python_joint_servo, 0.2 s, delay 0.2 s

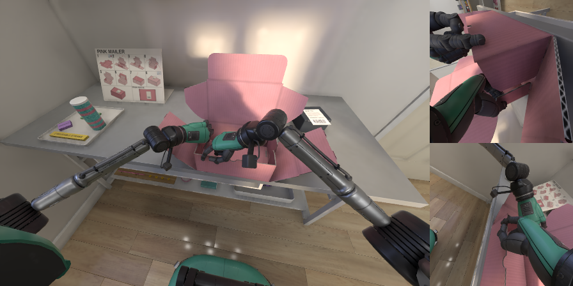R joints 50 24 -50 110 60 -76 -13, 431 52 867, 1 5 -100, 26 97 5, 0, tips 33 78 94, 29 111 121, 5 40 64, -9 37 59, -22 38 54. L joints 32 53 -38 114 45 -29 -65, 577 148 865, 88 6 -46, -4 100 6, 0, tips 14 -41 124, 19 -54 126, 4 -54 125, -13 -47 121, -27 -50 109. Torso joints 215. Base. Head 10 38. Camera 151 15 1264, 67 14 -73, 17 -98 -3
right.servo_j([0.880, 0.418, -0.870, 1.928, 1.043, -1.328, -0.224])
right.gripper.move(0.000)
right.move_thumb(0.033, 0.078, 0.094)
right.move_index(0.029, 0.111, 0.121)
right.move_middle(0.005, 0.040, 0.064)
right.move_ring(-0.009, 0.037, 0.059)
right.move_little(-0.022, 0.038, 0.054)
left.servo_j([0.552, 0.923, -0.670, 1.996, 0.789, -0.514, -1.129])
left.gripper.move(0.000)
left.move_thumb(0.014, -0.041, 0.124)
left.move_index(0.019, -0.054, 0.126)
left.move_middle(0.004, -0.054, 0.125)
left.move_ring(-0.013, -0.047, 0.121)
left.move_little(-0.027, -0.050, 0.109)
torso.move(0.215)
base.move(0.000, 0.000, 0.000)
head.move(0.176, 0.662)

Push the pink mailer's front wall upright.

right.servo_j([0.891, 0.411, -0.865, 1.904, 1.038, -1.328, -0.221])
right.move_thumb(0.033, 0.078, 0.095)
right.move_index(0.025, 0.110, 0.121)
right.move_little(-0.021, 0.038, 0.054)
left.servo_j([0.540, 0.886, -0.695, 1.915, 0.747, -0.376, -1.206])
left.move_thumb(0.014, -0.060, 0.116)
left.move_index(0.020, -0.039, 0.119)
left.move_middle(0.004, -0.048, 0.122)
left.move_ring(-0.013, -0.050, 0.123)
left.move_little(-0.028, -0.051, 0.109)
